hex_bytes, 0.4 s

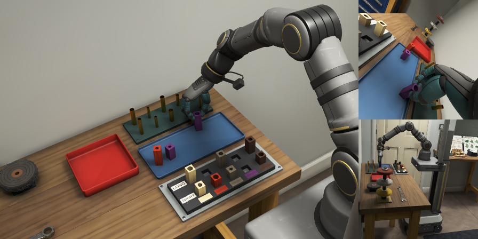R -18 796 906, 0 100 0, -97 0 -24, 14, tips 13 25 104, 20 52 105, 5 52 105. Base. Camera 1673, -6 67 74, 100 8 0

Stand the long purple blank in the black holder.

913793638801802772FFF800800800800800800800800800800800800
